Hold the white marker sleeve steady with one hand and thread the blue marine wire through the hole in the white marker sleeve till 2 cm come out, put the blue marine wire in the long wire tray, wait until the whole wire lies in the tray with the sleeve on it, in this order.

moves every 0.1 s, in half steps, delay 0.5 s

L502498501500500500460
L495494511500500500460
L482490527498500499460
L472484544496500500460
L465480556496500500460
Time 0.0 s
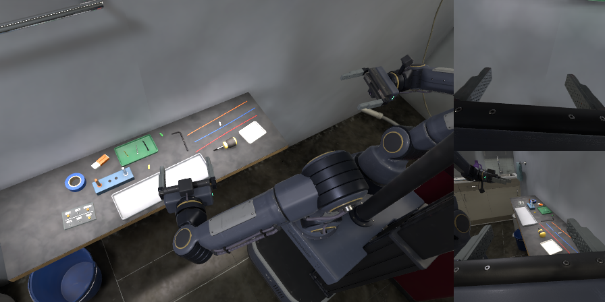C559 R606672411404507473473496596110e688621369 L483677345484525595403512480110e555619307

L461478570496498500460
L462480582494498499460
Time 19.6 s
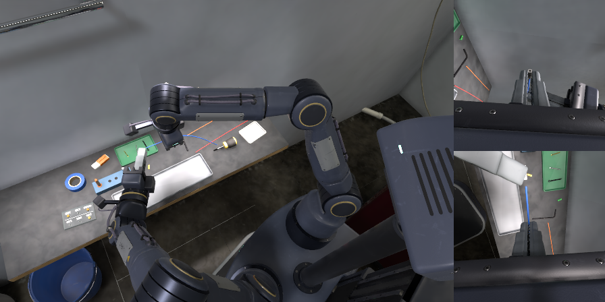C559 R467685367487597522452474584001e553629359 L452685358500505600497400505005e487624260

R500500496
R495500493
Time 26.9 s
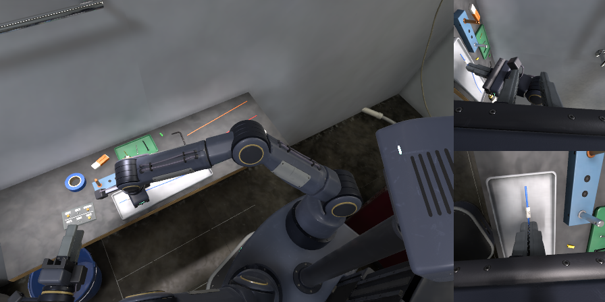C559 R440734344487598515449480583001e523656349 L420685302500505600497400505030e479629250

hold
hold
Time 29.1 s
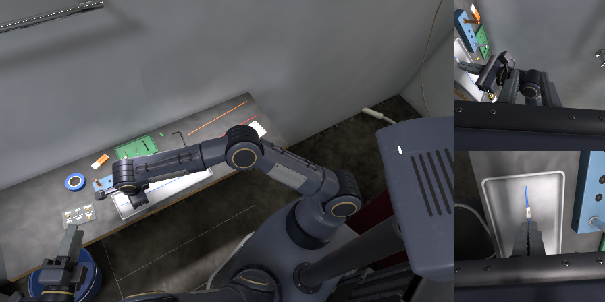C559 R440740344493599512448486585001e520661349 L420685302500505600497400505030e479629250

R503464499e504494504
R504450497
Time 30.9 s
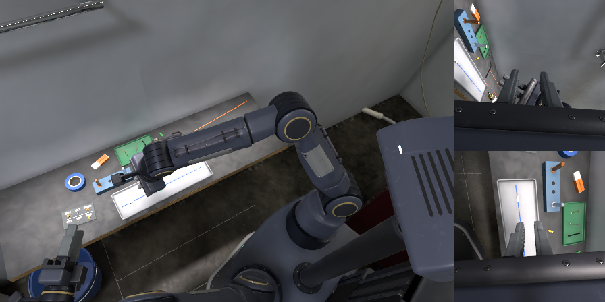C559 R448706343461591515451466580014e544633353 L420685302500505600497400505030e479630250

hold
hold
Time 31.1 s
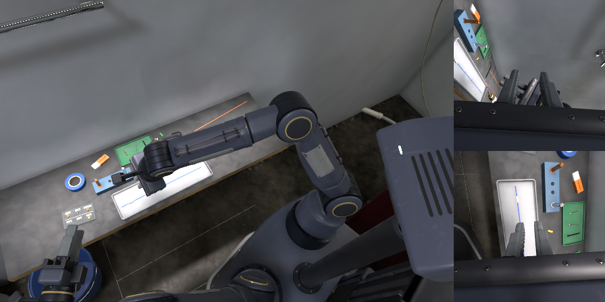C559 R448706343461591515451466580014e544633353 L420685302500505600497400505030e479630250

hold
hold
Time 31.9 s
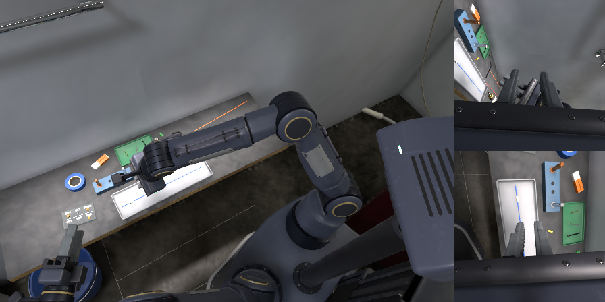C559 R448706343461591515451466580014e544633353 L420685302500505600497400505030e479630250

hold
hold
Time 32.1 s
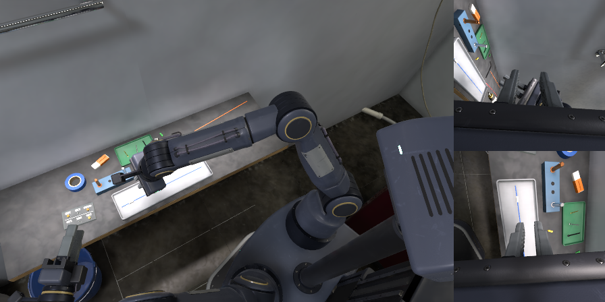C559 R448706343461591515451466580014e544633353 L420685302500505600497400505030e479630250

hold
hold
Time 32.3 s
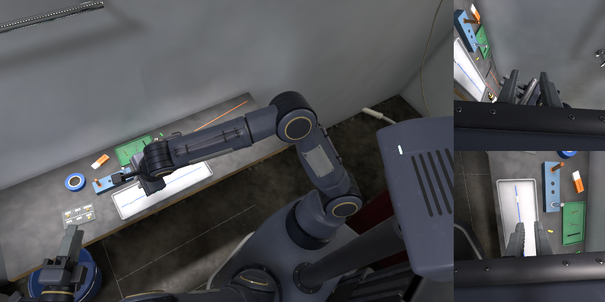C559 R448706343461591515451466580014e544633353 L420685302500505600497400505030e479630250

hold
hold
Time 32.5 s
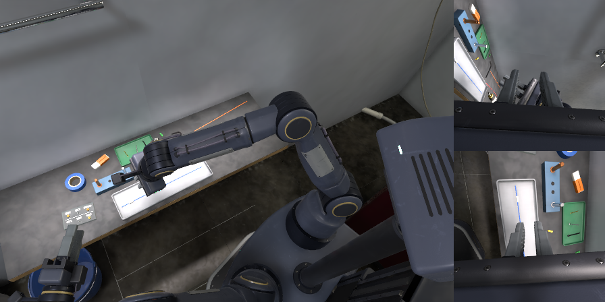C559 R448706343461591515451466580014e544633353 L420685302500505600497400505030e479630250

done
